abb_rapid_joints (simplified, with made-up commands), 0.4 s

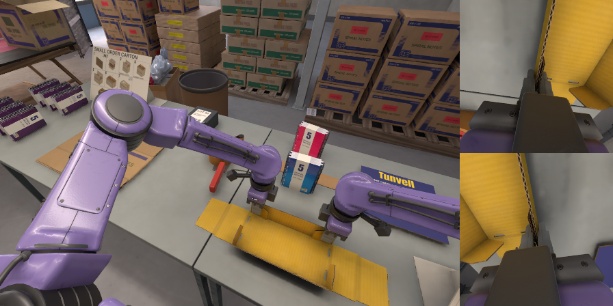R joints 112 19 49 92 -48 -68 -13, 515 -85 44, 1 0 -100, 100 2 1, 11. L joints 113 25 47 95 -50 -68 -15, 512 127 43, 0 0 -100, -100 0 0, 11. Torso joints 696. Base. Head 26 43. Camera 125 36 638, 66 32 -68, 44 -90 0
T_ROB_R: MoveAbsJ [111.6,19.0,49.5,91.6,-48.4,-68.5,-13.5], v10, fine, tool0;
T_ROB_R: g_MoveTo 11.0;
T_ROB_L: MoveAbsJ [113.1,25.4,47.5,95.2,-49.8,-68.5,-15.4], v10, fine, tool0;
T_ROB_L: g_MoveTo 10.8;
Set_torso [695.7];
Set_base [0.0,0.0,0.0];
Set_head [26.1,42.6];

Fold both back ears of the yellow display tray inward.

T_ROB_R: MoveAbsJ [112.4,21.2,49.0,92.9,-48.7,-68.6,-14.0], v30, fine, tool0;
T_ROB_R: g_MoveTo 50.9;
T_ROB_L: MoveAbsJ [113.7,27.6,47.2,96.2,-50.2,-69.1,-16.2], v30, fine, tool0;
T_ROB_L: g_MoveTo 50.8;
